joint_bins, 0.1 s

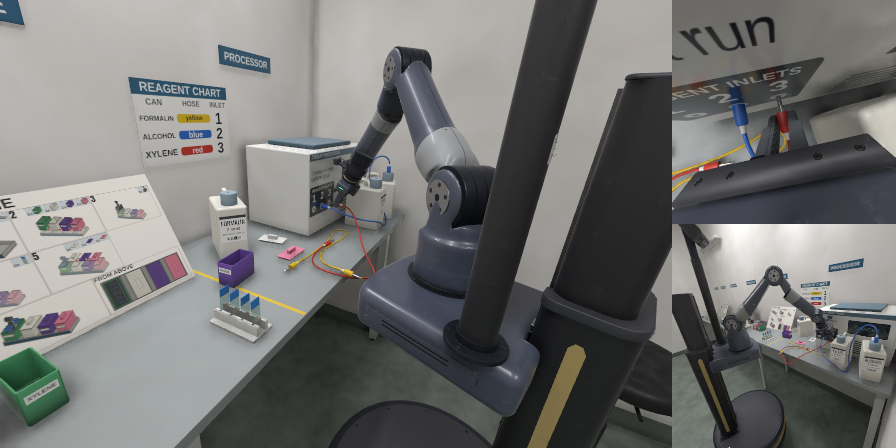R joints 27 54 76 31 24 -74, 635 -238 112, 51 -3 -86, 30 -93 21, 15. Torso joints 514. Base. Camera -163 557 447, 66 -66 -35, -69 -72 5

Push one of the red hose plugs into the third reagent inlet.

127 130 125 125 129 133 0 128 128 128 128
